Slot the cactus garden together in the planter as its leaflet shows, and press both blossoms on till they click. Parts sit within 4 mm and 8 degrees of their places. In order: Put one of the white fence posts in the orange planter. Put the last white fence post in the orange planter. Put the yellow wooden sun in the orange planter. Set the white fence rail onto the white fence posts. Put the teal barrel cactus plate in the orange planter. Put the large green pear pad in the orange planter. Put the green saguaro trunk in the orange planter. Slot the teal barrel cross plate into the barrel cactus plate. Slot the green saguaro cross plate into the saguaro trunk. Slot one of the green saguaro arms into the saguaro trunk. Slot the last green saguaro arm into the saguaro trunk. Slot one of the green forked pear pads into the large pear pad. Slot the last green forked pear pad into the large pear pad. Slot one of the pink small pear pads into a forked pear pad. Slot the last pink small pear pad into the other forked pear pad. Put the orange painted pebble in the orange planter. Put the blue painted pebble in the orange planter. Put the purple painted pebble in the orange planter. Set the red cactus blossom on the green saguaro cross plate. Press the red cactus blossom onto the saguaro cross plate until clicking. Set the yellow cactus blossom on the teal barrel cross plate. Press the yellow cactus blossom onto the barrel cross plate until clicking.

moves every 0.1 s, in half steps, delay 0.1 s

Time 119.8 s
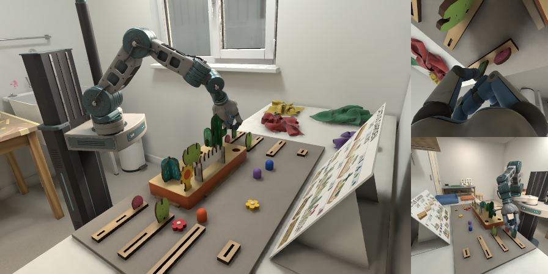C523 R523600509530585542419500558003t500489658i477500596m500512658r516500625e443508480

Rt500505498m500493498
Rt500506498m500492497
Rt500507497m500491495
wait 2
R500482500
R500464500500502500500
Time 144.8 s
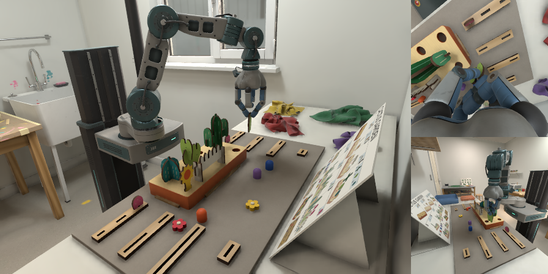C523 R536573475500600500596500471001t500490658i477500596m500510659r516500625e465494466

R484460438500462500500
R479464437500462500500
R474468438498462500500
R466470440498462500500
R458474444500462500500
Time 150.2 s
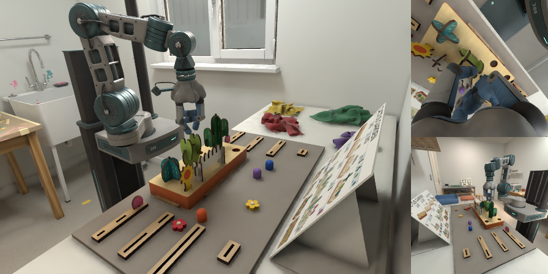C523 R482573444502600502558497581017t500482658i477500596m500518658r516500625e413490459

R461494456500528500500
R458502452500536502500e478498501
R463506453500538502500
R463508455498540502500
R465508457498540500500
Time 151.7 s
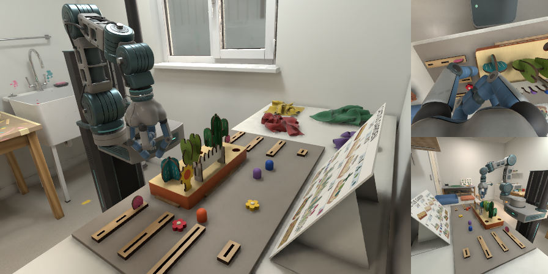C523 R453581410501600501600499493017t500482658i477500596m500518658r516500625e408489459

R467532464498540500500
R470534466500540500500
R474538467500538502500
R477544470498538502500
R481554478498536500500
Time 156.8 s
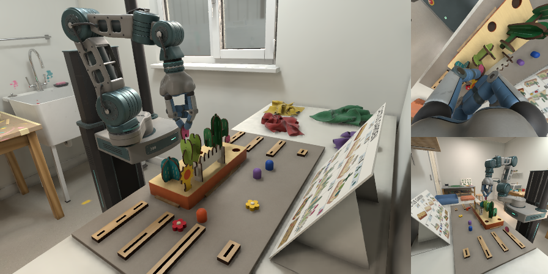C523 R477567435509599494582489443002t500491657i477500596m500512659r517500625e405492463

hold
R500502500500502500500
R502504500
R502508502
R500512502
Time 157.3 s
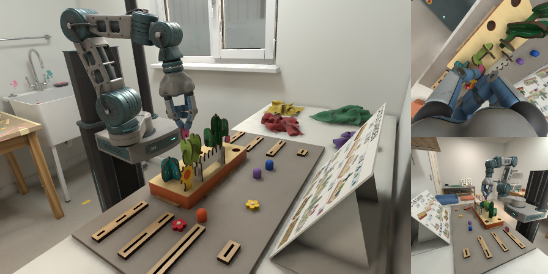C523 R478567434509599493581489443002t500491657i477500596m500512659r517500625e405492463

R498518500
R500520500
R500520500
R500520500
R500518500
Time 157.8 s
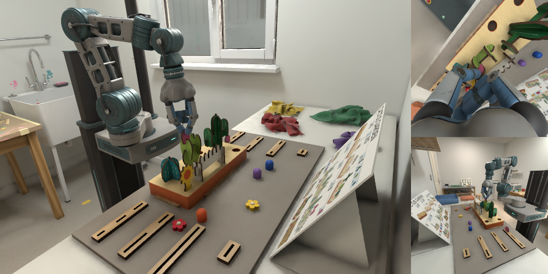C523 R478572435509599493581489443002t500491657i477500596m500512659r517500625e406492463

R500516500
hold
hold
hold
Rt500492499m500506500
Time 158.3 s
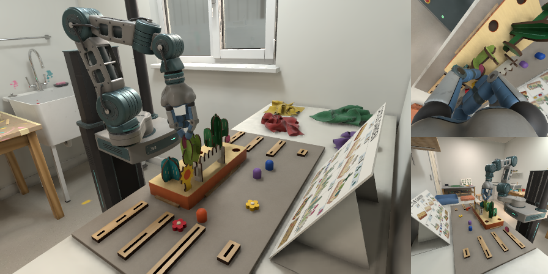C523 R478575435509599493581489443002t500491657i477500596m500512659r517500625e406492463

hold
Rt500492499
Rt500492501m500504500
Rt500497501m500502499
Rt500500501m500501499
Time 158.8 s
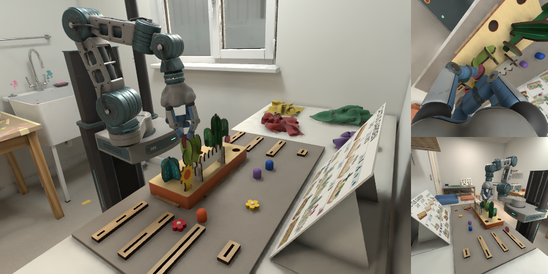C523 R478575435509599493581489443016t500482656i477500596m500517659r517500625e406492463

Rt500502501
hold
hold
hold
R501486504
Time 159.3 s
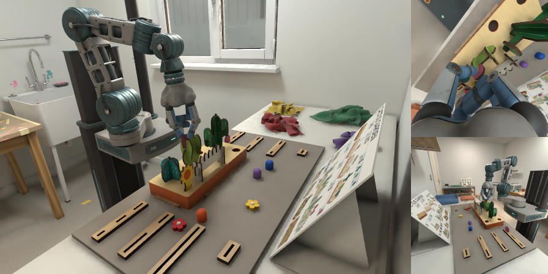C523 R478575435509599493581489443017t500482657i477500596m500518658r517500625e406492463

R501470512
R503466540
R506474570500500502500
R511486594501500504500
R518494605503500505500e514502454
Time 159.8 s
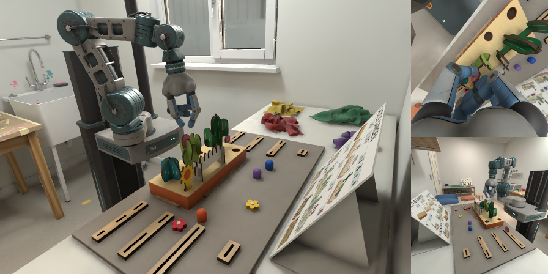C523 R479568445509599493581489443017t500482657i477500596m500518658r517500625e403494462

R526504607503500505500e541496456
R532512605503500505500
R546518600
R552524595505500503500
R559530587505500503500
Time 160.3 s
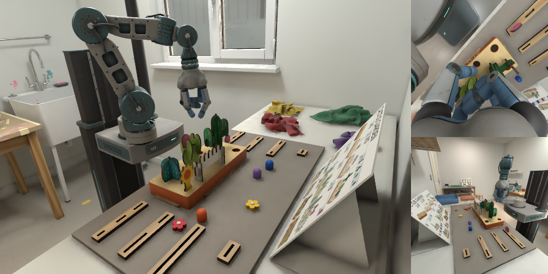C523 R487571473505600495581493442017t500482657i477500596m500518658r517500625e415493452

R568538581505500503500
R574546573505500503500
R574552565505500503500
R572562553505502503500
R568574546504500501500
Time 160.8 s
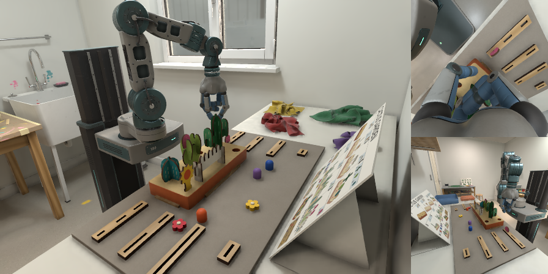C523 R505582492501600497582498442017t500482657i477500596m500518658r517500625e442490464

R555584533504500501500
R537586520
R521572510
R507552503
R502528498
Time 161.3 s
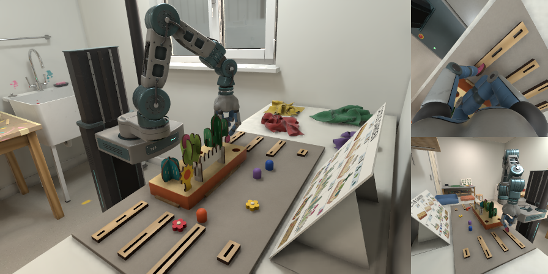C523 R516602499499600499581500442017t500482657i477500596m500518658r517500625e464492475

hold
R500502498
hold
R500500500t500509500m500494500
hold
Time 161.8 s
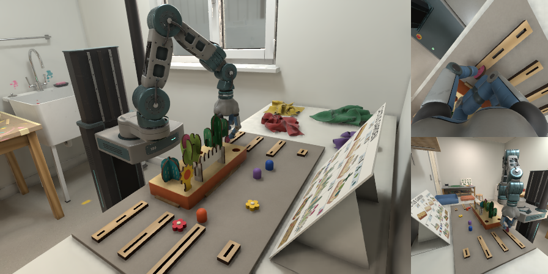C523 R515605499500600499581500442015t500483658i477500596m500517658r517500625e466493476

hold
Rm500495499
Rm500495499
Rm500494499
Rt500502499
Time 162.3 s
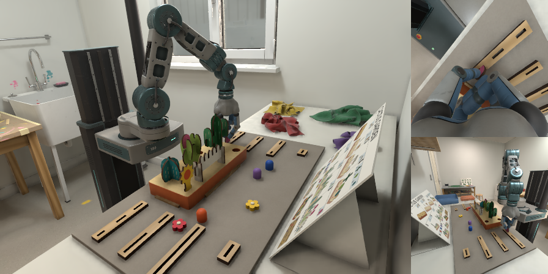C523 R516605499500600500581500442003t500490658i477500596m500512658r517500625e466493476

Rt500503498m500494499
Rt500504498m500493498
Rt500505497m500492496
Rt500507496m500492495
hold
hold
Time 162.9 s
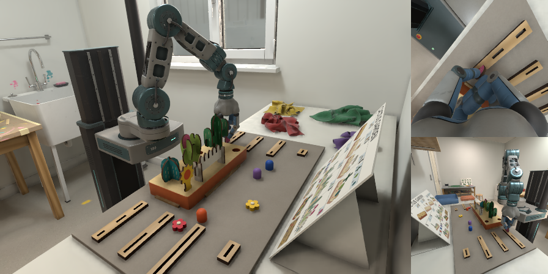C523 R516604499500600500581500442001t500490658i477500596m500510659r517500625e466493476

R500482500
R498460498
R488432492
R476414485
R457410473
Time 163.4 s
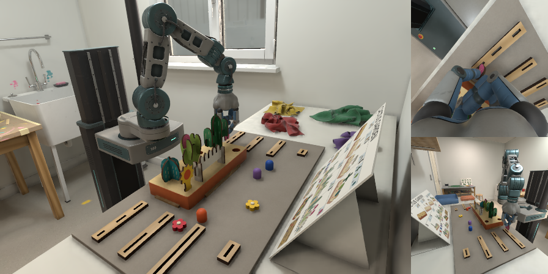C523 R515597498500600500581500442001t500490657i477500596m500511658r517500625e460491473

R440416462
R431426450
R427436441
R429446430498500500500
R435454421
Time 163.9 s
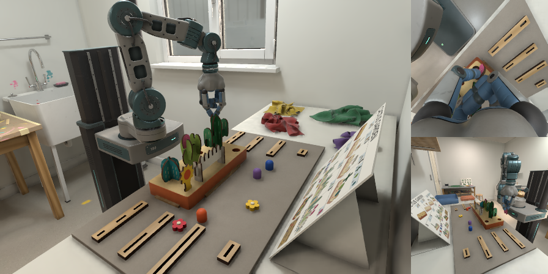C523 R500575488501600500581499442001t500490657i477500596m500511658r517500625e435490461

R445460410
R455466402498500502500
R467474393
R479482390
R492490395
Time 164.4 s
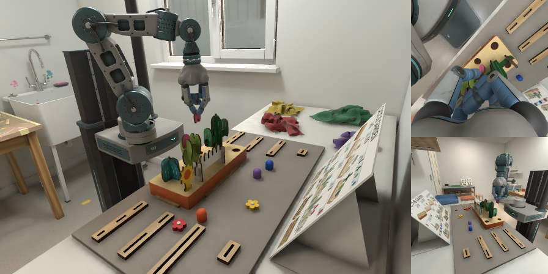C523 R486565464501600499581499442001t500490657i477500596m500511658r517500625e414493458

R499498408496500501500
R500510436
R500518465
R501516485
hold
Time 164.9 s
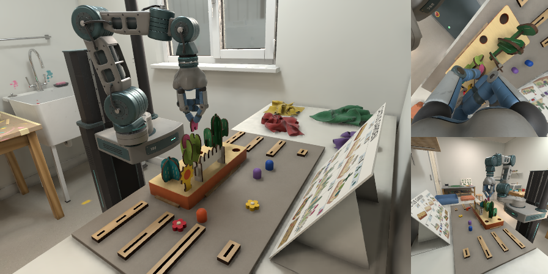C523 R485566444501600498581499442001t500490657i477500596m500511658r517500625e415491461

hold
hold
R498500502498500498500
R497502503497500495500
R497502503496498493500
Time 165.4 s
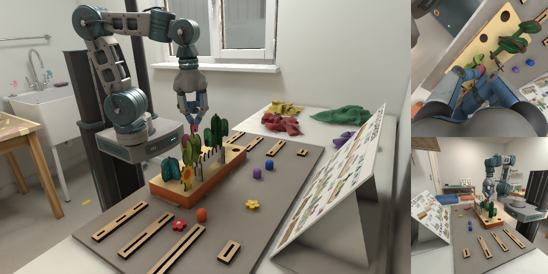C523 R485567443501600497581498442001t500490657i477500596m500511658r517500625e414491461

R497502503497498495500
R498506502497500497500
R500512502
R500518500
R500520500
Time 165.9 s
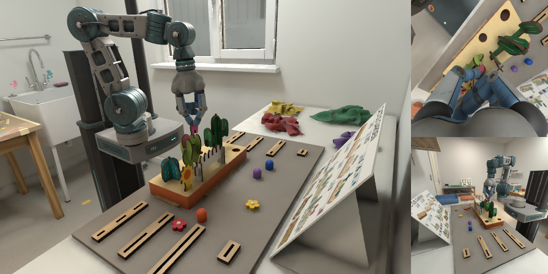C523 R484568444505600495581492442001t500490657i477500596m500511658r517500625e411492461

R500520500
R500520500
R500520500
R500516500
R500508500
